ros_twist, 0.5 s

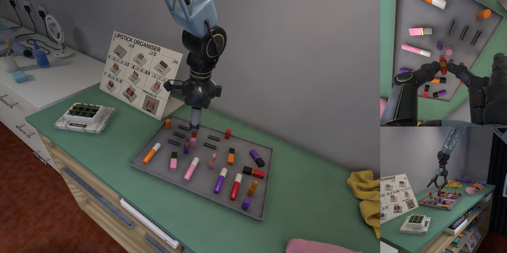R 716 -228 149, 7 1 -100, 93 36 7, 11, tips 0 -18 176, 30 108 170, 0 16 178, -30 103 172. Camera 224 -422 581, 70 30 -65, 45 -89 8

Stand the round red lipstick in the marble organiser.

twist: {linear: {x: -0.033, y: 0.228, z: 0.057}, angular: {x: 0.00, y: 0.00, z: 0.00}}
gripper: {position: 0.000}
thumb: {thumb_x: 0.000, thumb_y: 0.000, thumb_z: 0.000}
index: {index_x: 0.000, index_y: -0.004, index_z: 0.003}
middle: {middle_x: 0.000, middle_y: 0.000, middle_z: 0.000}
ring: {ring_x: 0.000, ring_y: -0.010, ring_z: 0.005}
